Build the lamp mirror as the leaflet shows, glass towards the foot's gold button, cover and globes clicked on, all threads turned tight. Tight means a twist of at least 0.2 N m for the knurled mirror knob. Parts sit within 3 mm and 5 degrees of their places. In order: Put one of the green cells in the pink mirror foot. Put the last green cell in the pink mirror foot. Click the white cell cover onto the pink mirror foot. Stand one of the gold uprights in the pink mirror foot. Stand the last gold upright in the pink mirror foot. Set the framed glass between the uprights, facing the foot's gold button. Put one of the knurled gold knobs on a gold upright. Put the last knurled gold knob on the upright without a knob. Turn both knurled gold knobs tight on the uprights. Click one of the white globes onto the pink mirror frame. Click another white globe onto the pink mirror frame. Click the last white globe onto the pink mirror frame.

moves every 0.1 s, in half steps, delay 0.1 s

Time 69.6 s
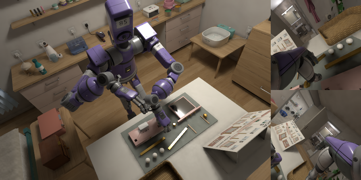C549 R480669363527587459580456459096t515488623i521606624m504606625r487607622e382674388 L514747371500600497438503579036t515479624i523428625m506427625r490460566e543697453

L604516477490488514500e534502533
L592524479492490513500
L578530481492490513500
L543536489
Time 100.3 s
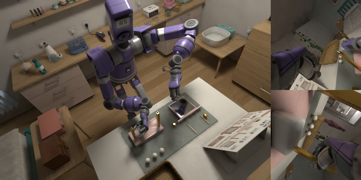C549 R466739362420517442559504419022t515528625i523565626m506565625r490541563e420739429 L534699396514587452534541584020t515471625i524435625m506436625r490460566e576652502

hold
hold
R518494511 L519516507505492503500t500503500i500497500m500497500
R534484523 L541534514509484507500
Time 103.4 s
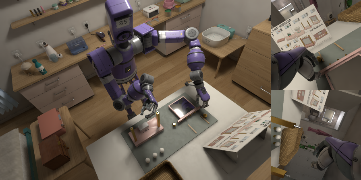C549 R488695369444532424577488438021t515528625i523565626m506565625r490540566e442730419 L583753416491599494448500585026t515474625i524433625m506433625r490460566e577669506

R587460514498464464500e509456446
R595456525502458461500e510448438
R599456534508456462500i500499500e509436434
R601458546516454461500e509422432
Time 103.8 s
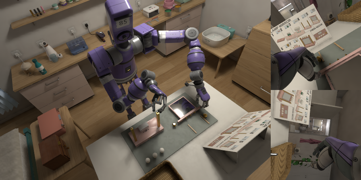C549 R507688372473541413585467458021t515528625i523565626m506565625r490540566e445721408 L583753416491599494448500585026t515474625i524433625m506433625r490460566e577669506

R594466555522454464500e503414433
R579480560530456471500e497408434
R563490563539462477500e494398438
R544502560544470485500e489394447
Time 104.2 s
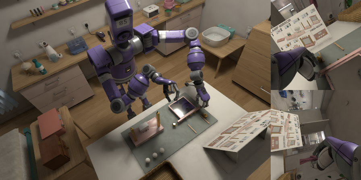C549 R529681383513555418584450480021t515528625i523564626m506565625r490540566e446703394 L583753416491599494448500585026t515474625i524433625m506433625r490460566e577669506

R525508553549480492500e484392454
R507514543554488497500e479390461
R491516532555500499500e475396472
R482514523555510501500e472400480
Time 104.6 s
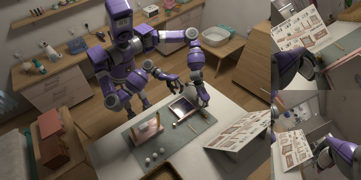C549 R536683396529578444583451475021t515528625i523564626m506565625r490540566e444680384 L583753416491599494448500585026t515474625i524433625m506433625r490460566e577669506

R474510514553516501500e472408488
R469508509547520502500e470418493
R468504505541524501500e475434498
R472500503535524502500e478440502
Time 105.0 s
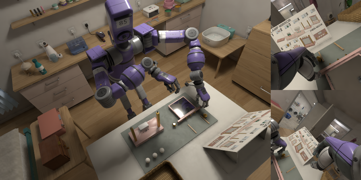C549 R530687400525593473580465451021t515528625i523564626m506565625r490540566e438661381 L583753416491599494448500585026t515474625i524433625m506433625r490460566e577669506

R478500502529520501500e482456503
R484498501520514501500e484466503
R490498500512508500500e490482502
R494500499504504501500e496492501
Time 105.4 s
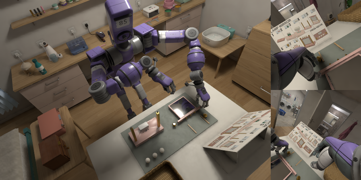C549 R525687402522597490571478433021t515528625i523564626m506565625r490540566e433651381 L583753416491599494448500585026t515474625i524433625m506433625r490460566e577669506

hold
hold
hold
Rt500499500i500502500
Rt500492501i500511502m499493495
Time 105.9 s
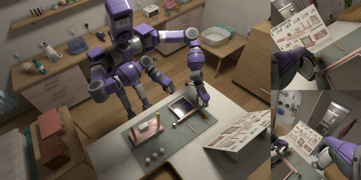C549 R525687402521597492570479432021t515528625i523564626m506565625r490540566e433650381 L583753416491599494448500585026t515474625i524433625m506433625r490460566e577669506

Rt500478502i497526502m499482479
Rt500467500i496534499m499480463
Rt500469497i495528496m499490461
Rm501497474
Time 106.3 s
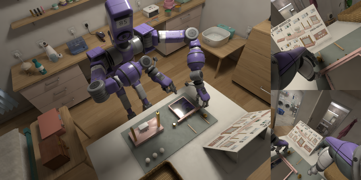C549 R525687402521597492570479432054t515501626i521596627m504544594r490540566e433650381 L583753416491599494448500585026t515474625i524433625m506433625r490460566e577669506

Ri495506498m501500488
Rt500497499m501499495
hold
Rt500499500
